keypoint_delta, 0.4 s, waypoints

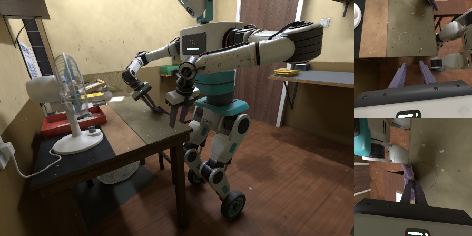R -176 348 1050, 42 87 24, -76 49 -43, 11. L -18 294 668, -21 91 37, 78 -7 62, 44. Base. Camera 1134, -2 38 93, 100 6 0

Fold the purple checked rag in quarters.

R474503476498500506507496508 L500500500 B500500500
